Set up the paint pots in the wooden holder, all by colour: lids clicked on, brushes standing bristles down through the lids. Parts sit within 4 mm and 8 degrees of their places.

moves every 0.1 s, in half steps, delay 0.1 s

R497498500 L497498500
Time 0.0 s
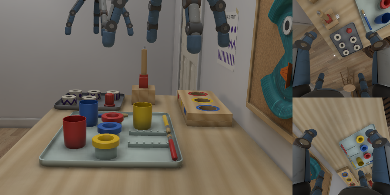C513 R508510396500600500474500596195t500390679i609500679m500609679r391500679e436448320 L457513538500600500527500404195t500610679i610500679m500390679r390500679e406448446

L496500501
L493500501 B500501498
L489498503500498500500 B501502496
L486498506 B502503495
R497498503 L482500507500498500500 B502504494
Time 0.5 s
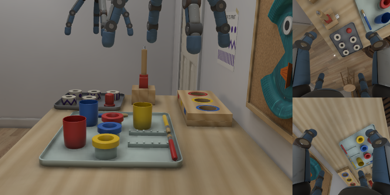C513 R508510395500600500474500597195t500390679i609500679m500609679r391500679e435448320 L457513537500600500527500404195t500610679i610500679m500390679r390500679e406449446

L479500507500496500500 B502505492
L476500507500496500500 B503506490
L472498509500494500500 B504507488
L469500509499494499500 B504508487
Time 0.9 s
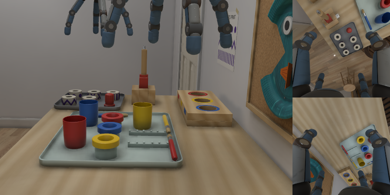C513 R508510393500600500476500597195t500390679i609500679m500609679r391500679e434448320 L457513538500600500527501404195t500610679i610500679m500390679r390500679e407450446

L468500510499494499500 B504509486
L463500512500494500500 B505509484
L460498512500494500500 B505510483
L458500512499492501500 B505510482
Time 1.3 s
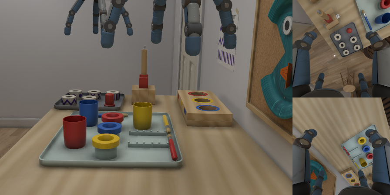C513 R508510389500600500481500598195t500390679i609500679m500609679r391500679e431448319 L457513538501600500527500404195t500610679i610500679m500390679r390500679e407452446

L456500513499492501500 B506511481
L456498513500492500500 B507512480
L453500513501492501500 B506512479
L451500516500492503500e494504500 B506513478
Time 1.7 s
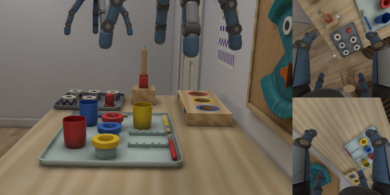C513 R508510383500600500487500599195t500390679i609500679m500609679r391500679e427448318 L457513538501600500527500404195t500610679i610500679m500390679r390500679e409454446

L449498515500490500500e497504500 B507513478
L448500516500490500500e493508501 B507513477
L448502516499490501500 B507513477
L448498513499490501500 B507514476
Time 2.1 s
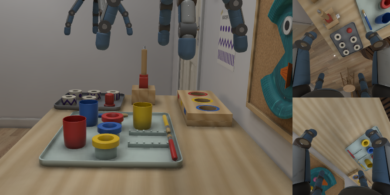C513 R508510376500600500494500600195t500390679i609500679m500609679r391500679e422448317 L456513538500600500527500404195t500610679i610500679m500390679r390500679e410456445

L446498515500490500500 B507514476
L448500516500492500500 B507514476
L448500516499492501500 B508514477
L448500516499490501500 B507514477
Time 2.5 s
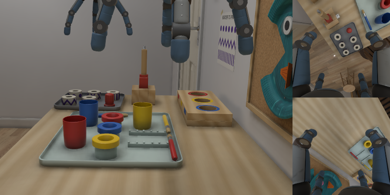C513 R507510369500600500501500600195t500390679i609500679m500609679r391500679e417448316 L456513538501600500527500404195t500610679i610500679m500390679r390500679e411459445

L448500516500490500500 B507514477
L449500515501490501500 B507513477
L451498513501492501500 B507513478
L452500512499492501500 B506512479
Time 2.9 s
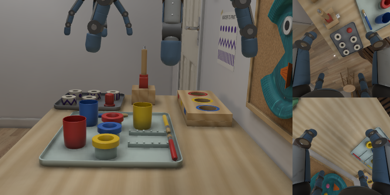C513 R506510363500600500508500600195t500390679i609500679m500609679r391500679e412448316 L456513538500600500527500404195t500610679i610500679m500390679r390500679e413461445

L453500513499492501500 B506512479
L455500514500492500500 B506512480
L459500513500492500500 B506511481
L462498513500492500500 B505510482
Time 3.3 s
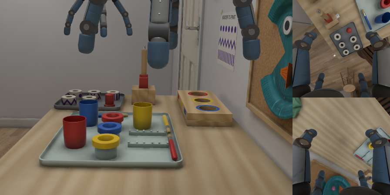C513 R504510356500600500515500599195t500390679i609500679m500609679r391500679e407448317 L456513538500600500527500404195t500610679i610500679m500390679r390500679e415462445

L462498510499494501500 B505510484
L463500509499494501500 B505509485
L469500512500494500500 B504508486
L473500510501494501500 B503507487
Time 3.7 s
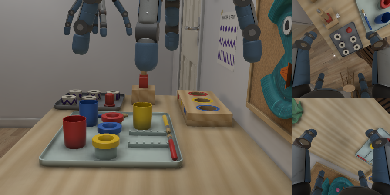C513 R502510352500600500520500598195t500390679i609500679m500609679r391500679e404448317 L456513538500600500527500404195t500610679i610500679m500390679r390500679e417463444

L476498507 B503506489
L477500506500496500500 B503505491
L480500506 B503505493
L486498506500498500500 B502504494
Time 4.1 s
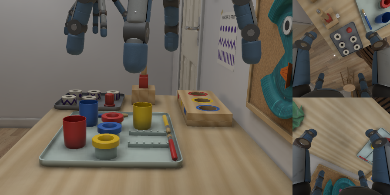C513 R501510348500600500523500597195t500390679i609500679m500609679r391500679e401448317 L456513538500600500527500404195t500610679i610500679m500390679r390500679e417463444

L490500504 B501503495
L492500503 B501502497
hold
hold
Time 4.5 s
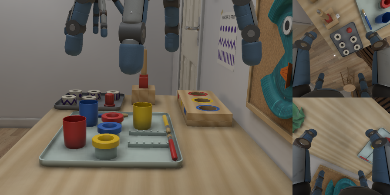C513 R501510347500600500525500597195t500390679i609500679m500609679r391500679e401448317 L456513538500600500527500404195t500610679i610500679m500390679r390500679e418463444

hold
R481498485494504494500 L498508476500504500500t500495500i495500500m500505500r505500500e510470465
R463496466489508486500 L498516448500508500500t500489500i489500500m500511500r511500500e498454436
R446498450486510480500 L497522421500510500500t500489500i488500500m500512500r512500500
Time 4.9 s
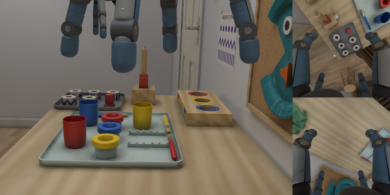C513 R498510345503600497527502596195t500390679i609500679m500609679r391500679e398449316 L457514534500600500525500403193t500606679i606500679m500394679r394500679e419461441

R436496440481512476500 L495526408500512500500t500491500i489500500m500511500r511500500
R433496440481514476500 L496528404500514500500t500494500i489500500m500511500r511500500
R437496444483512478500 L498530405500514500500t500495500i489500500m500511500r511500500
R452498455484510482500 L502532407500512500500t500494500i489500500m500511500r511500500
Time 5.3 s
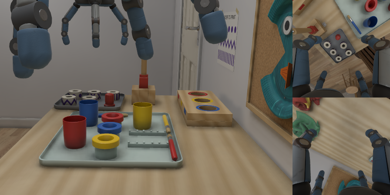C513 R485510331521596484537508593195t500390679i609500679m500609679r391500679e376458312 L456520514500600501515500401165t500594679i591500679m500409679r409500679e408453425

R466498469489508486500 L502532407499512501500t500493500i489500500m500511500r511500500e435470452
R481500485493504493500 L501532405499514501500t500492500i489500500m500511500r511500500e433472459
R493498496 L499530404500514500500t500492500i489500500m500511500r511500500e425482471
L499530404500514500500t500491500i488500500m500512500r512500500e423488478
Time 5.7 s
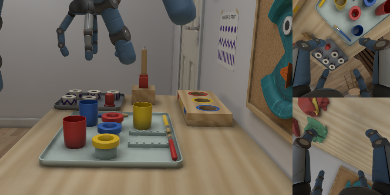C513 R480509324529593476542511590195t500390679i609500679m500609679r391500679e361462313 L457528492500600501505501400142t500585679i577500679m500423679r423500679e393445414

L498530405499514499500t500491500i488500500m500512500r512500500e436482479
L496530404497514500500t500491500i488500500m500512500r512500500e449476481
L498530402497514500500t500491500i488500500m500512500r512500500e456476482
L499530404499514499500t500489500i488500500m500512500r512500500e459480485
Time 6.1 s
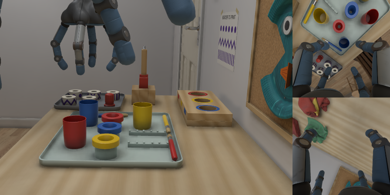C513 R479509324528593476542511590195t500390679i609500679m500609679r391500679e361462313 L457535470500600500494500400116t500573679i562500679m500438679r438500679e378441409

L501530405500514500500t500488500i488500500m500512500r512500500e463484489
L499530404500514500500t500488500i494500500m500506500r506500500
L498530405499514499500t500487500i494500500m500506500r506500500
L498530405499512499500t500487500
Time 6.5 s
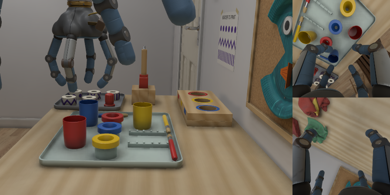C513 R479509324528593476542511590195t500390679i609500679m500609679r391500679e361462313 L457542448500600501483501401089t500558679i551500679m500449679r449500679e369437406

L499528407499512499500t500491498i484500496m500516496r516500496
L499524424499512499500t500498500i499500500m500502500r502500500
L498516445497508500500t500499500
L498508473497504500500
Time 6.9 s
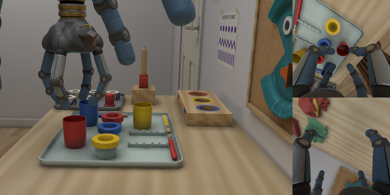C513 R479509324528593476542511590195t500390679i609500679m500609679r391500679e361462313 L457548429500600501475501403071t500548679i543500678m500458678r458500678e365435405

Li502500500
hold
L497498503500500500500m500499500r499500500
hold
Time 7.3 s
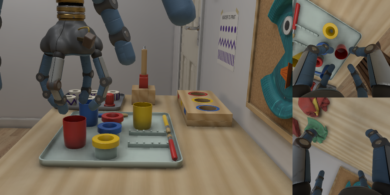C513 R479509324528593476542511590195t500390679i609500679m500609679r391500679e361462313 L457549427500600500474500404073t500547679i546500679m500454679r454500679e365435405

hold
L500500503
hold
R499498504
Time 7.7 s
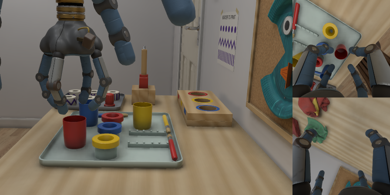C513 R479509324528593476542511590195t500390679i609500679m500609679r391500679e361462313 L457549426500600500474500404074t500547679i546500679m500453679r453500679e365435405

R497496506 L500498506
hold
hold
hold
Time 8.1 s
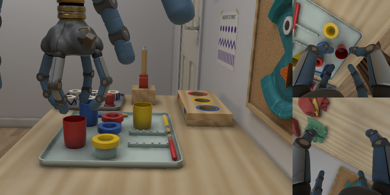C513 R479509324528593476542511590195t500390679i609500679m500609679r391500679e361462313 L457549427500600500474500404074t500547679i546500679m500453679r453500679e365435405

hold
hold
hold
hold
hold
L496498501
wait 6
L499520501t500495500i496500500m500505500r505500500
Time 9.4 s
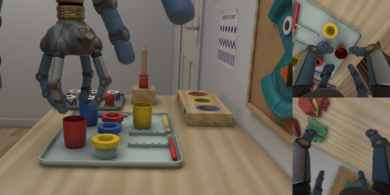C513 R479509324528593476542511590195t500390679i609500679m500609679r391500679e361462313 L457549427500600500474500404074t500547679i546500679m500453679r453500679e365435405

L500540500
L500544503t500499500i498500500m500502499r502500499
L499538501t500496499i493500499m500507498r507500498
L499530501t500499500i499500500m500502500r502500500
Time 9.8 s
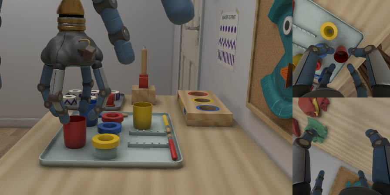C513 R479509324528593476542511590195t500390679i609500679m500609679r391500679e361462313 L457556427500600500474500404066t500543679i543500679m500457679r457500679e366438407

L499520501t500496499i495500499m500506499r506500499
L497510503t500501501i502500501m500498501r498500501
hold
hold
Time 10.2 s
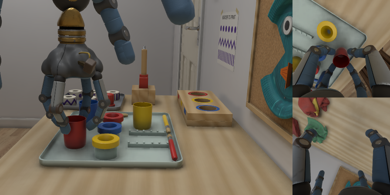C513 R479509324528593476542511590195t500390679i609500679m500609679r391500679e361462313 L457561427500600500474500404059t500540678i540500678m500462678r462500678e367441408

Lt500497500i497500500m500502500r502500500
Lt500494500i495500500m500505500r505500500
Lt500494500i495500500
Lt500495500i495500500m500505500r505500500
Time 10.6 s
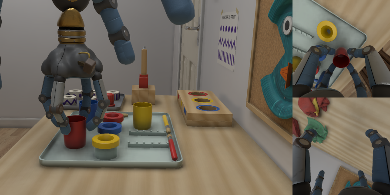C513 R479509324528593476542511590195t500390679i609500679m500609679r391500679e361462313 L457561427500600500474500404058t500539679i539500679m500461679r461500679e367441408

Lt500498499i497500499m500503499r503500499
Lt500494498i492500497m500507497r507500497
Lt500492497i488500496m500511496r511500496
Lt500492497i489500496m500511496
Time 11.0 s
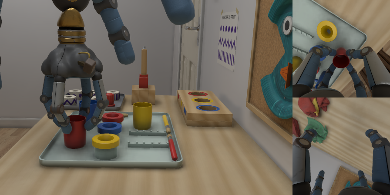C513 R479509324528593476542511590195t500390679i609500679m500609679r391500679e361462313 L457561427500600500474500404049t500534679i535500678m500466678r466500678e367441408

hold
hold
L499470501500502500500
L503438506500506500500
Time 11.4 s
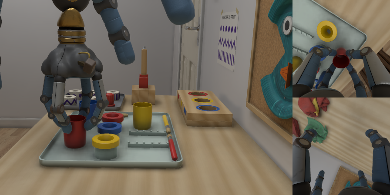C513 R479509324528593476542511590195t500390679i609500679m500609679r391500679e361462313 L457560427500600500473500404047t500533678i534500678m500466678r467500678e367441408

L513420518499510499500
L529416537500512500500
L549438559500512500500
L564468577500512500500
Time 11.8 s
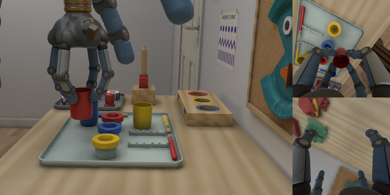C513 R479509324528593476542511590195t500390679i609500679m500609679r391500679e361462313 L462543432501600500466500406047t500533678i534500678m500466678r467500678e366436405

L571490587500512500500
L573498586500510500500
L570500586500510500500
L567498586500510500500
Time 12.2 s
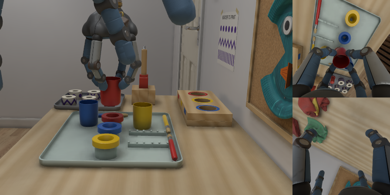C513 R480509324528593476542511590195t500390679i609500679m500609679r391500679e361462313 L478541450500600500458500409047t500533678i534500678m500466678r467500678e382443410

L569498584500510500500
L569498584499510499500
L570500586499510499500
L570500586500510497500
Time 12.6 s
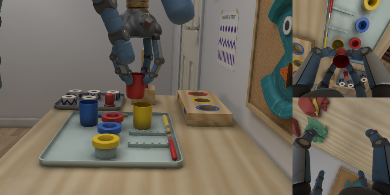C513 R479509324528593476542511590195t500390679i609500679m500609679r391500679e361462313 L493541469499600500451499413047t500533678i534500678m500466678r467500678e401450420

L570498586500510497500
L570498586500510497500
L569498584500510497500e585502559
L569498584500510497500e584496560
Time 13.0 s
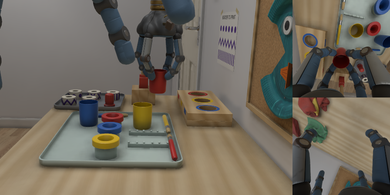C513 R479509324528593476542511590195t500390679i609500679m500609679r391500679e361462313 L509541488499600500444499417047t500533678i534500678m500466678r467500678e419454433

L570498583500510497500e584492566
L570498583500512497500e581490572
L571498584500512497500e578486574
L570498586500510497500e577480579
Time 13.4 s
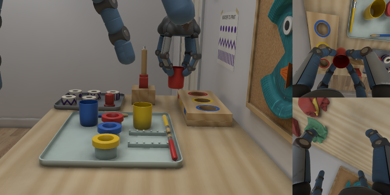C513 R479509324528593476542511590195t500390679i609500679m500609679r391500679e361462313 L525541507499600500437499423047t500533678i534500678m500466678r467500678e438453448

L571498584500508497500e574476584
L570500580500510497500e570472589
L559514572501510496500i489501495r510500496e559476589
L549524556501508496500
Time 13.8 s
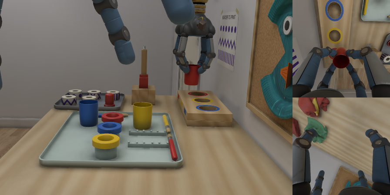C513 R479509324528593476542511590195t500390679i609500679m500609679r391500679e361462313 L540542525498600500431499428047t500533678i534500678m500466678r467500678e455448467

L530532535
L514532514
L504518501
L501504499500500497500
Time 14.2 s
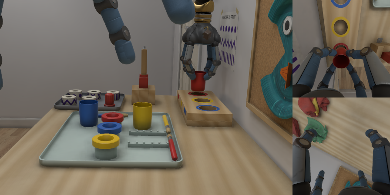C513 R479509325528593475542511590195t500390679i609500679m500609679r391500679e361462313 L546549532499600500429499429047t500533678i534500678m500466678r467500678e461445481

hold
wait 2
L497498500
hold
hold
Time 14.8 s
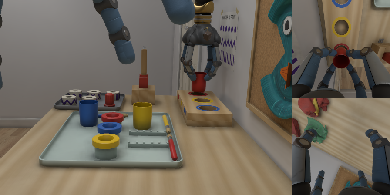C513 R479509325528593476542511590195t500390679i609500679m500609679r391500679e361462313 L546549532500600500429500430047t500533678i534500678m500466678r467500678e461446481

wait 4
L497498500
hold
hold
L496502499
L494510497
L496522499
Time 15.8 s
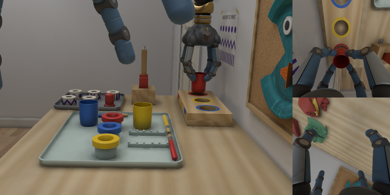C513 R479509324528593476542511590195t500390679i609500679m500609679r391500679e361462313 L546550531500600500429500430047t500533678i534500678m500466678r467500678e461446481

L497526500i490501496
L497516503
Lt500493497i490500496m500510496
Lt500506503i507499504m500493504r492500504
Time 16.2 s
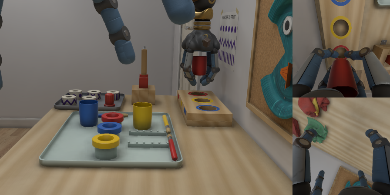C513 R479509325528593476542511590195t500390679i609500679m500609679r391500679e361462313 L546555531500600500429500430032t500527676i525501675m500475675r475500675e460447484

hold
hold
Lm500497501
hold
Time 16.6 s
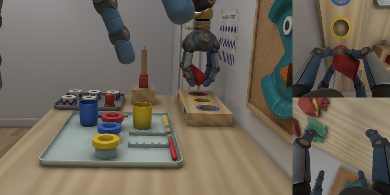C513 R479509324528593476542511590195t500390679i609500679m500609679r391500679e361462313 L546555531500600500429500430046t500533679i532500679m500468679r467500679e460447484

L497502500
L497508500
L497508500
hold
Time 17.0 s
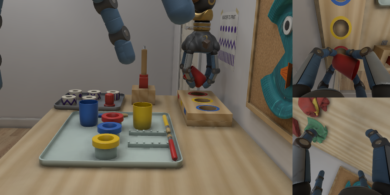C513 R479509324528593476542511590195t500390679i609500679m500609679r391500679e361462313 L546556531500600500429500430047t500533679i533500679m500467679r467500679e460447484

hold
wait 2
Lt500505500i506500500m500494500r495500500
Lt500508500i509500500m500491500r492500500
hold
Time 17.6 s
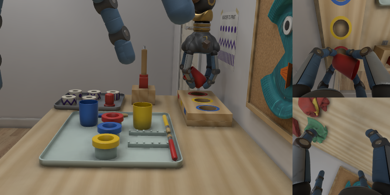C513 R479509324528593476542511590195t500390679i609500679m500609679r391500679e361462313 L546556531500600500429500430049t500535679i534500679m500466679r465500679e460447485

hold
hold
hold
hold
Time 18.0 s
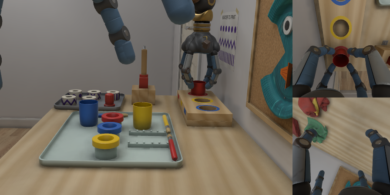C513 R479509325528593476542511590195t500390679i609500679m500609679r391500679e361462313 L546556531500600500429500430064t500541679i542500679m500458679r459500679e460447485

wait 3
L494472497t500505500i505500500m500496500r495500500
L487450487500498500500m500495500
L470450459500496500500t500504500
L451464435r498500500
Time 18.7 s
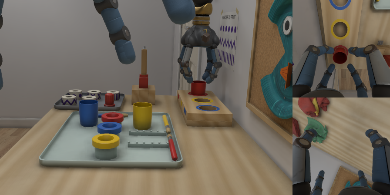C513 R479509325528593475542511590195t500390679i609500679m500609679r391500679e361462313 L544549529500600500430500429072t500546679i546500679m500454679r455500679e459447479

L440482421501496501500e447520414
L436496417e441520420
L437500416500498503500e439520428
L436502417499496501500e436520434
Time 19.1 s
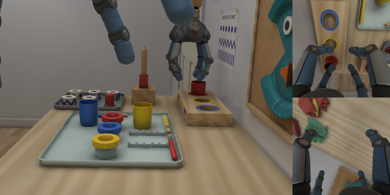C513 R479509324528593476542511590195t500390679i609500679m500609679r391500679e361462313 L532546511501600501432501427074t500546679i546500679m500453679r454500679e446452459

L437502416499496501500e434516438
L436502417e435512444
L436500417500498503500
L437500416500496503500
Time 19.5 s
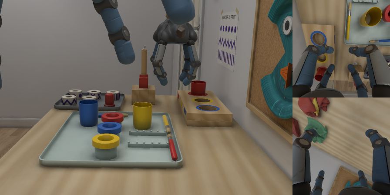C513 R479509324528593476542511590195t500390679i609500679m500609679r391500679e361462313 L518546493501600501433501426074t500546679i546500679m500453679r454500679e430457444

L439500417499496501500
L437502418497496503500e436496454
L437502418e437490455
L443502421500498503500e440490461
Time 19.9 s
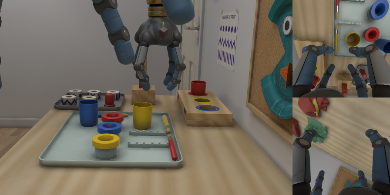C513 R479509324528593476542511590195t500390679i609500679m500609679r391500679e361462313 L505546474501600500436501424074t500546679i546500679m500453679r454500679e412458433

L456510440e456494473
L469518461499498501500
L483514483
hold
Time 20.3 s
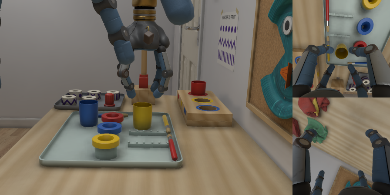C513 R479509324528593476542511590195t500390679i609500679m500609679r391500679e361462313 L496549461501600500437500423074t500546679i546500679m500453679r454500679e400457426

hold
hold
hold
hold
hold
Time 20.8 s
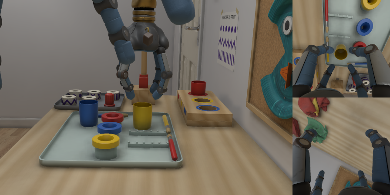C513 R479509324528593476542511590195t500390679i609500679m500609679r391500679e361462313 L496549461500600500437500423074t500546679i546500679m500453679r454500679e400457426

hold
hold
L500500503
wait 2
L499520504t500496500i497500500m500504500r503500500
L499538504t500497499i497500499m500504499r503500499
